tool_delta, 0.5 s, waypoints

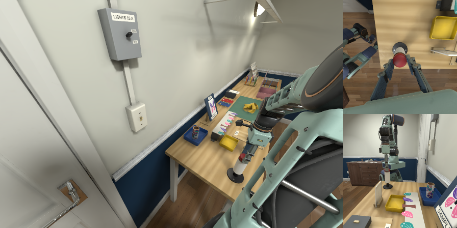R 371 504 380, -1 100 0, 41 0 91, 43. Base. Camera 686, 0 56 83, 100 0 0

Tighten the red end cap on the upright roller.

R500502500500500636490 B500500500
